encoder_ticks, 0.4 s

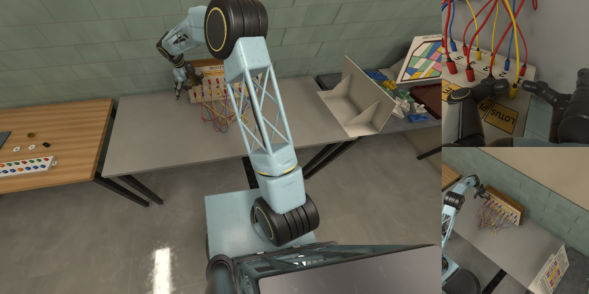R joints -13 45 17 77 -36 61 -58, 845 238 158, 20 -28 -94, -17 94 -31, 22, tips 0 -23 158, 30 121 160, 0 22 160, -30 119 162. Torso joints 496. Base. Camera 8 194 782, 52 -8 -85, -14 -99 0
1898,2557,2239,2922,1635,2743,1387,22,0,-23,158,30,121,160,0,22,160,-30,119,162,496,0,0,2048

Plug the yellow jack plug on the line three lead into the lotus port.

1909,2488,2246,2994,1648,2741,1392,26,0,-25,158,30,124,157,0,23,160,-30,125,157,496,0,0,2048
